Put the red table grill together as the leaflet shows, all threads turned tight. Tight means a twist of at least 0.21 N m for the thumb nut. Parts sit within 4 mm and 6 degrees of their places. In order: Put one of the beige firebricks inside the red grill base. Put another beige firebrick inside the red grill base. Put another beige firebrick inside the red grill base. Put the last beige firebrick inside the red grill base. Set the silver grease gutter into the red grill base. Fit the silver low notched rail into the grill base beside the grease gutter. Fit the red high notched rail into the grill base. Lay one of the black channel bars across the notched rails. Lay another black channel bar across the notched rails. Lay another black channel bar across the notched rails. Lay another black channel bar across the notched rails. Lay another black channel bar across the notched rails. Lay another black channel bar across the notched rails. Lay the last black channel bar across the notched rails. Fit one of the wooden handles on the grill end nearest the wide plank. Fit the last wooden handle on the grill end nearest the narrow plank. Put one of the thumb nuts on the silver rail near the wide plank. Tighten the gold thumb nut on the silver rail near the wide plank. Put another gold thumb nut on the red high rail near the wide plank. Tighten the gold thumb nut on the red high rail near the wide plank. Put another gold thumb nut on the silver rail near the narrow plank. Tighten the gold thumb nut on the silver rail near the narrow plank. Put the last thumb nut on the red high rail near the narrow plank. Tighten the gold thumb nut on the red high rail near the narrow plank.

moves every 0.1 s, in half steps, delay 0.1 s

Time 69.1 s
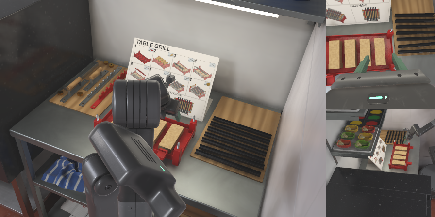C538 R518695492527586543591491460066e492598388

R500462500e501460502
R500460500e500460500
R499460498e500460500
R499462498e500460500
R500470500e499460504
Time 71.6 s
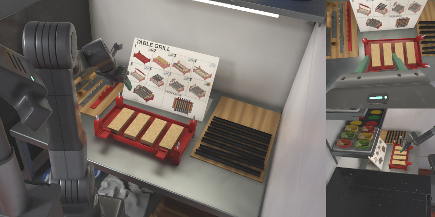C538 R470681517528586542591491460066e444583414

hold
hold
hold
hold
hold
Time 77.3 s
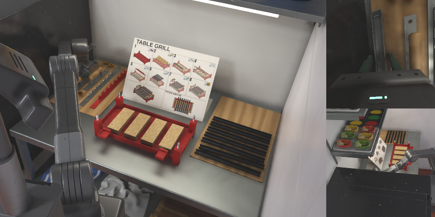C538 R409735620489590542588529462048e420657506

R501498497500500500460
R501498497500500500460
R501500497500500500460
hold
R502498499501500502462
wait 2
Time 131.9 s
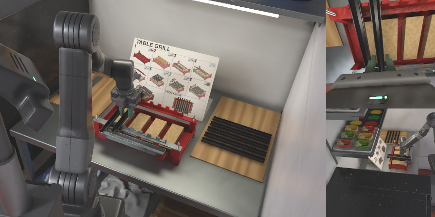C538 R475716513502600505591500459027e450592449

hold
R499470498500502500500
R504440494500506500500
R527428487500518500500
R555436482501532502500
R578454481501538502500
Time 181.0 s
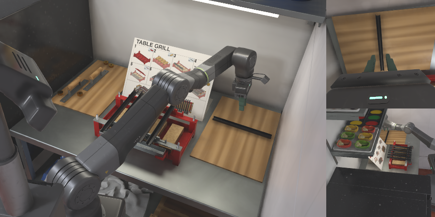C538 R600711528516598493457500410030e515652478

R499504498
hold
hold
hold
hold
hold
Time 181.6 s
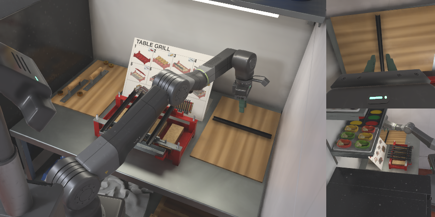C538 R600712528516598493457501410030e515653478

hold
R495498497
hold
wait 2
R501522497
R506550494
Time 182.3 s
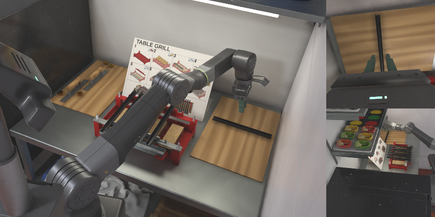C538 R600714528516598493457501410030e515653478

R510574492
R512582492
R510576492498500501500
R506560494
R503538497
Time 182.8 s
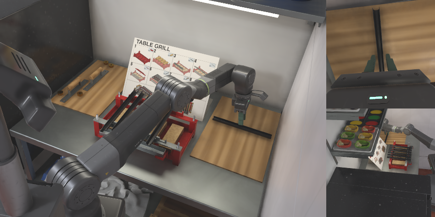C538 R603732527515598492457499410030e519662479

R501522496
R501510496
R499506498
R497502499
hold
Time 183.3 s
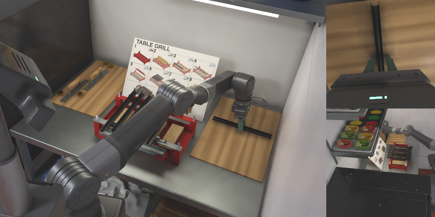C538 R604738526516598492457499410030e519664479

hold
R497496499502500499470
R497498499
R497498499500500500500
hold
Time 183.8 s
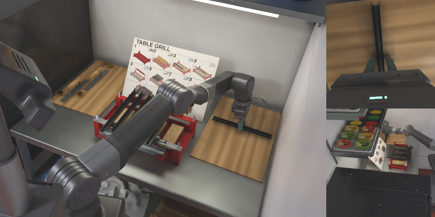C538 R604738526516598493457500410027e519664479

hold
hold
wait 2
R497470499
R497442497500496500500
R492422496501484502500
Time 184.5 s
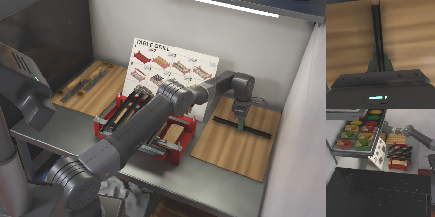C538 R604734526516598492458500409019e519661479

R484422495501472502500
R472424490501466502500
R460428488501464504500
R450436483501464504500
R441446481501466502500
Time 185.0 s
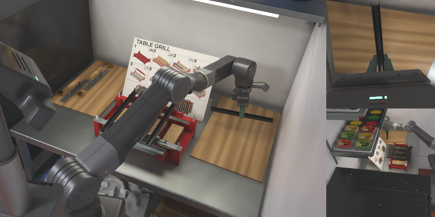C538 R597715524515599498484500401019e512640473

R434456479501466502500
R429464477503466501500
R429470475503464501500
R425474476500464500500
R425480476500466500500
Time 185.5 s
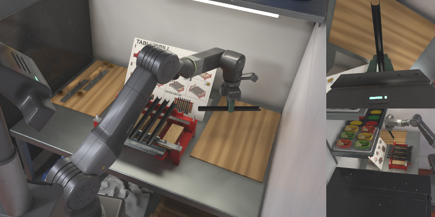C538 R580705519514599504518501402019e499617464

R424484474502466499500
R424486472502466499500
R422488475502464499500
R423490477502464499500
R422492475502466499500
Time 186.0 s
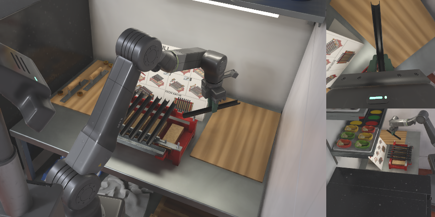C538 R557702512512599510552502414019e485603454

R422492475501466497500
R422492475501466497500
R422494475501466497500
R422498475503464497500
R424502474503464497500
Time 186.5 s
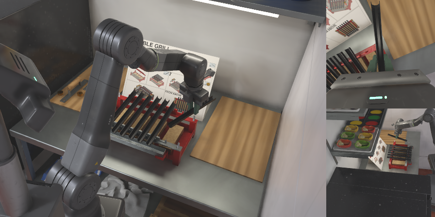C538 R539701506511598515574502433019e472594444

R424504474503466495500
R434512478503470495500
R446520482501474497500
R469524489499482498500
R488522496
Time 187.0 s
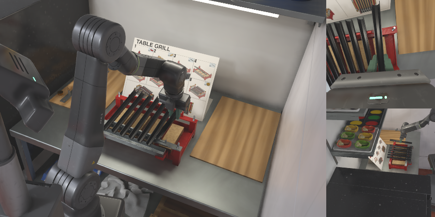C538 R522705501510597520590500457019e465590438

R497516499502498499500
R500510500
R499504498
hold
R497498499
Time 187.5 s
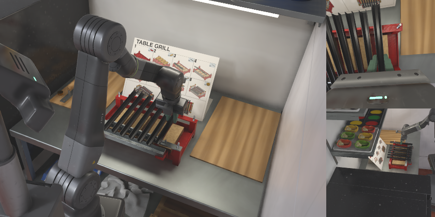C538 R522708501510597521591500458019e466590439

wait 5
R499500498
hold
hold
hold
R500512500
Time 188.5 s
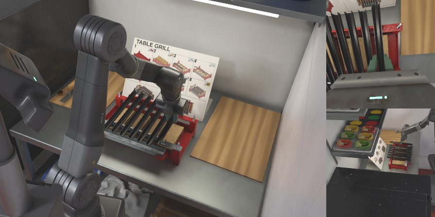C538 R522709501510597521591500458019e466591440

R500526500498498501500
R500528500
R499522498
R497512497
hold
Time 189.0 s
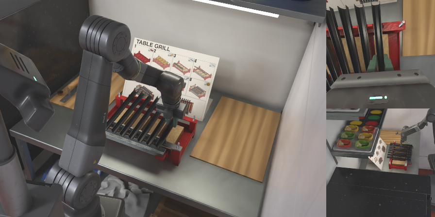C538 R522715501509597521591500459019e468592443

hold
hold
R499500498500500500510
R499500498500500500508
hold
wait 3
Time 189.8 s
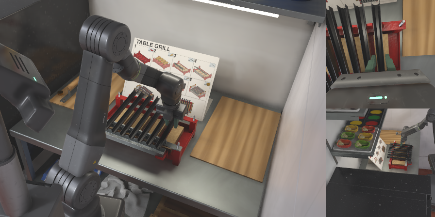C538 R522715501509597521591500459027e468592443

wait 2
R497482497
R495464491
R492446488
R491438486
R493440485
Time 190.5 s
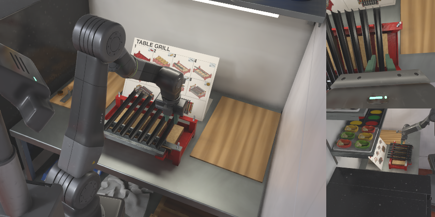C538 R521705499510597521591500459027e464589436

R494450487
R496470493
hold
hold
hold
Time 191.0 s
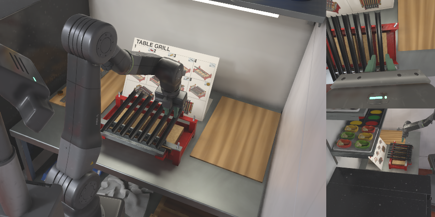C538 R520698497509597521591500459027e461587431

hold
R497498499
B501503500
B503511500
B506524500
B509537500
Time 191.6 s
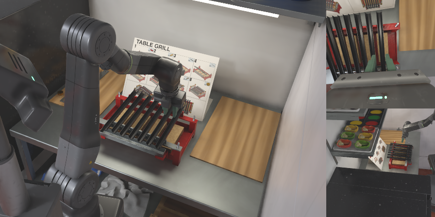C538 R516698499509597521591500459027e456587433

B511548500
B513555500
B515559500
B516561499
B515561499
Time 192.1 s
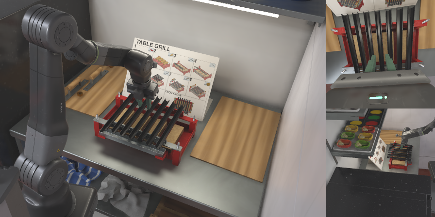C538 R488698511509597521591500459027e429587445

B514557500
B512551500
B510542500
B508531500
B505518500
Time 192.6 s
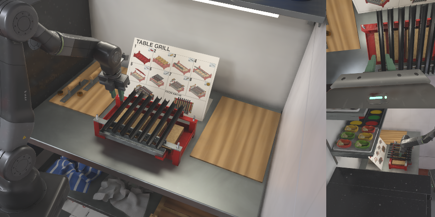C538 R463698521510597521591500459027e405587455

hold
hold
hold
hold
hold
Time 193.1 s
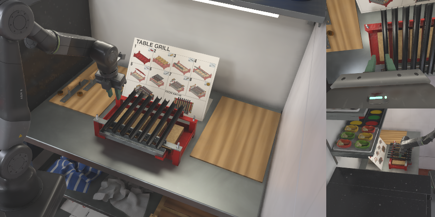C538 R463698522509597521591500459027e403587456

R480500521499500503500
R461502542497500505505
R445506562496498506500
R436506574496498508509
R431508579495498510500
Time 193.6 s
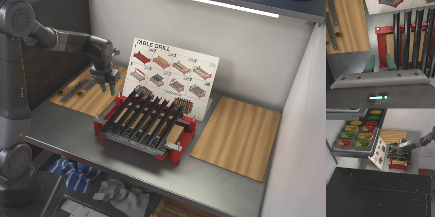C538 R450699536504598518591503460036e402589463

R431506578495500510504
R431508578497500509500
R431508578497498509500
R431508578497498509500
R431510578497498509500
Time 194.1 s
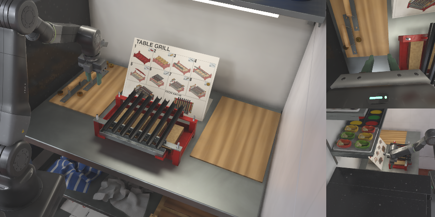C538 R433701556496599513591509460040e399594477

R431512578497498509500
R431512578495500510500
R433514577495500510500
R434518574497498509500
R439522564499498509500
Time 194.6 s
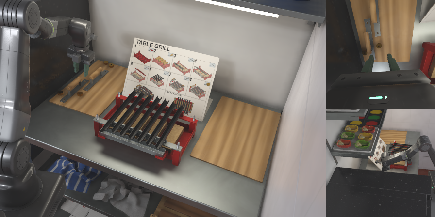C538 R415706577488599508591515460040e395604494

R450526552498498507500
R470524531
R487522513499500503500
R496512501
R499508498
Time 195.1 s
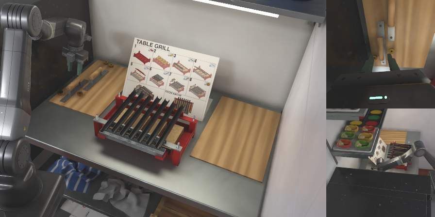C538 R407712585484599506590517461040e393610502

R499504498
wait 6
R501498497
hold
hold
hold
R495526497
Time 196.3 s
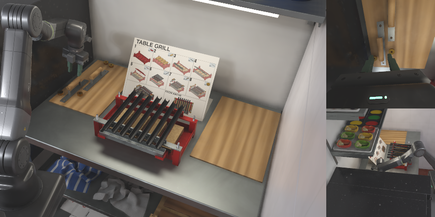C538 R408713585484599507590517461040e393610502

R491556499
R488574502
R489572504502500499500
R491554503
R494534500
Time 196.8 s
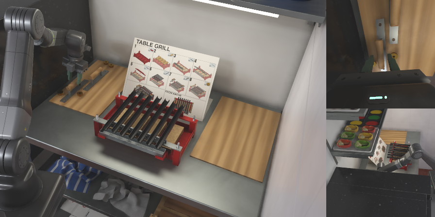C538 R405728586484599507590517461040e393617509

R497518497
R497508499
hold
R499500498
R501500497500500500460
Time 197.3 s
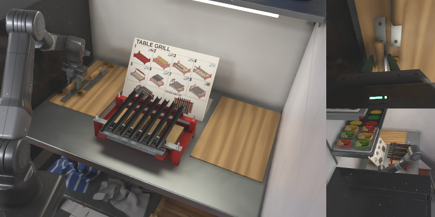C538 R404732586484599507590517461040e392618510

hold
hold
hold
R499500498
hold
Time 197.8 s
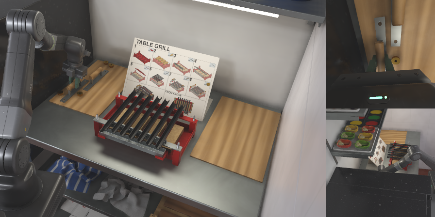C538 R405732586485599507591517461021e393618510

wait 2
R499470498
R501436497
R510406491
R522398482
R542404469
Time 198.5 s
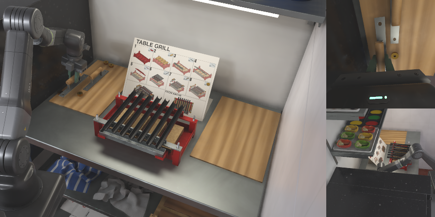C538 R406718585484599507590517461021e393611503

R560418457
R574434448
R580448442500502500500
R585464438
R586474436
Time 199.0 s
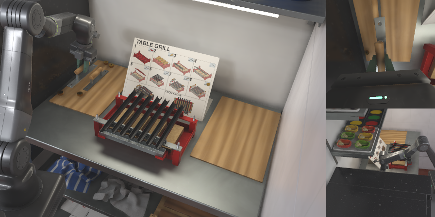C538 R424700572484598508590518460021e401602489

R588480435
R588484435
R588488435
R588488435
R588488435
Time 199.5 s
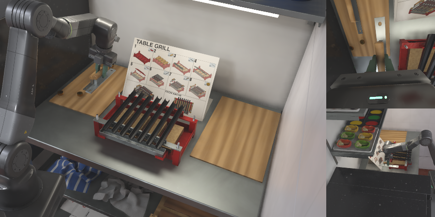C538 R448696555484598508590518460021e410598481

R588488435
R588488435
R588488435
R588488435
R588488435
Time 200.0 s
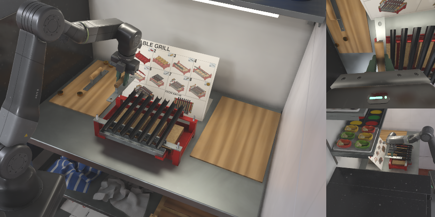C538 R473694538484598508590518460021e421599475

R586488436
R586486436
R586488436
R588488435
R588488435
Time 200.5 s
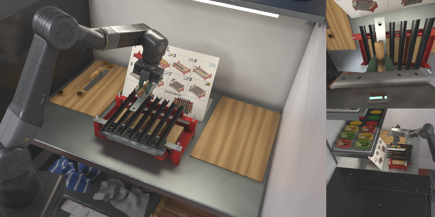C538 R497691521484598508590518460021e433602471

R586490436
R586494436
R586498436
R586506436500502500500
R582516437
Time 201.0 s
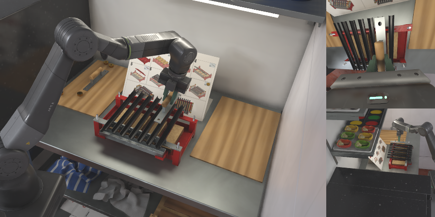C538 R521690504484598508590518460021e448610467

R571534447
R554548459
R528544476
R508530491
R497516499499500498500
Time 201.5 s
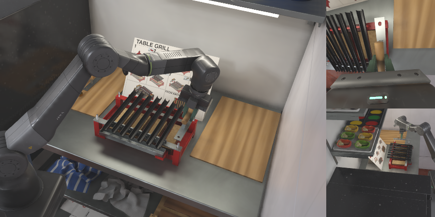C538 R536701494484598508590518460021e459618465

R497508499
R497502499
R497500499
hold
R497498499
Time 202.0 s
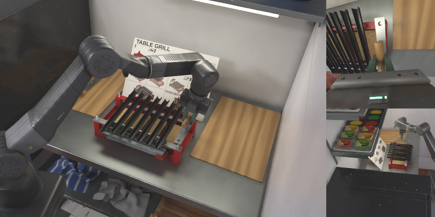C538 R536703494484598507590517459021e459619466

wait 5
R496496499
hold
hold
hold
R499502498499500496500
R499508498498500494500
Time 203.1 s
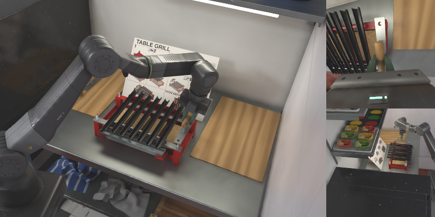C538 R536704494485599507590517459021e459618466

R497514499
R499514498499500498500
hold
R497500497
hold
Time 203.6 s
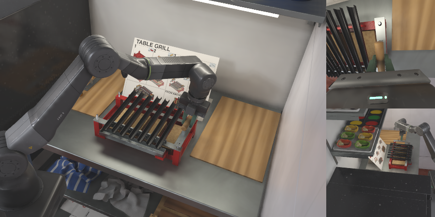C538 R536707494487599506590514459021e459619466

hold
R497508497
R497518497
R497520499
R497516499
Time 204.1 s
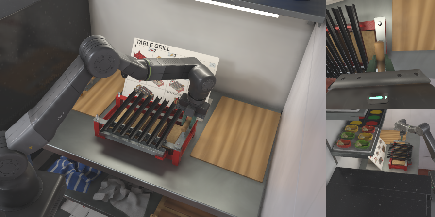C538 R536710494487599506590514459021e460620467

hold
hold
hold
R497500499499500498515
hold
hold
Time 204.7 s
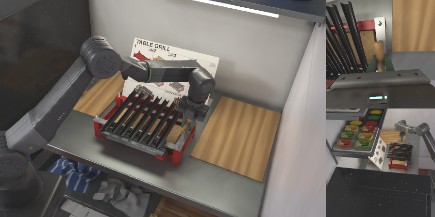C538 R536712494488599505590514459021e460620467

hold
hold
hold
hold
hold
R501468497
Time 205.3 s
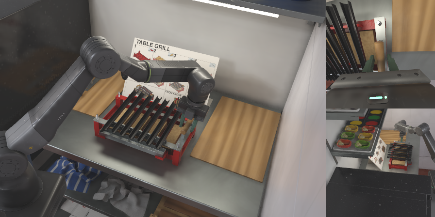C538 R536712494488599506590514459036e460620467

R502438499
R485426518
R461436542499500498503
R442454566
R428476576499500498500
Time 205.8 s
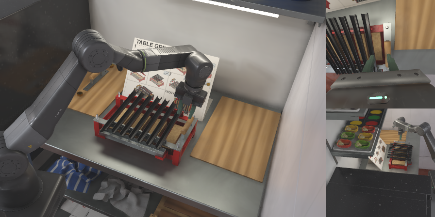C538 R530697502489599505590512459036e452613469

R425492579499500498500
R425498579499500498500
R425504579499500498500
R423506578499500498500
R423506578499500498500
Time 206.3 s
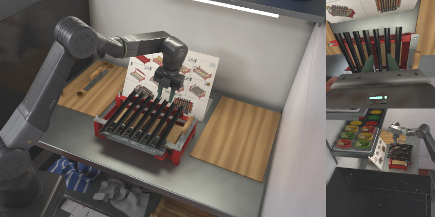C538 R508697526491600504591510459039e439608477

R423506578499500498500
R424508577499500498500
R424508577499500498500
R425508579499500498500
R425508579499500498500
